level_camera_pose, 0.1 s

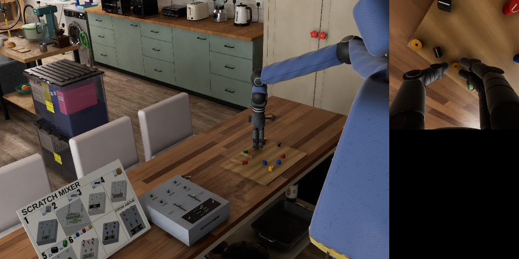R 273 1049 1907, -2 100 0, -7 0 -100, 22, tips 0 -23 177, 15 21 178, -15 21 178. Base. Camera 1087, -2 45 89, 100 5 0
R568762727498600500493500400022t500500500i500500500m500500500 B500500500

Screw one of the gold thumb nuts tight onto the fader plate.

R568764727
